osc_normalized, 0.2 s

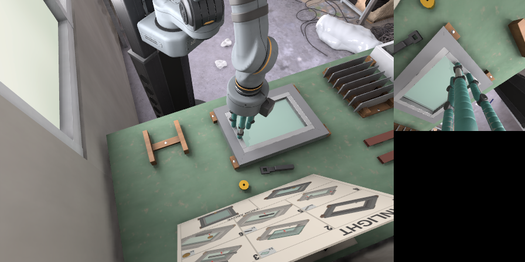R 467 -156 45, -1 0 -100, -49 -87 0, 38. Base. Camera 641 -485 661, -39 33 -86, 75 66 -9

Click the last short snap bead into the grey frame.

[0.072, -0.004, 0.128, -0.008, -0.011, 0.136, 0.36, 0.000, 0.000, 0.000]
